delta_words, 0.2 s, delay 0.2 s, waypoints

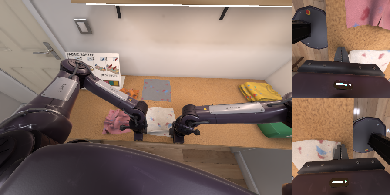R 175 653 169, 0 100 5, -6 5 -100, 2. L -40 653 184, 0 100 5, 6 -5 100, 2. Base. Camera 666, 0 81 59, 100 0 0

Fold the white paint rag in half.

R right 1 down 3 away 3 tipaway 0 open 2 L down 2 away 3 tipaway 0 open 3 B500501500
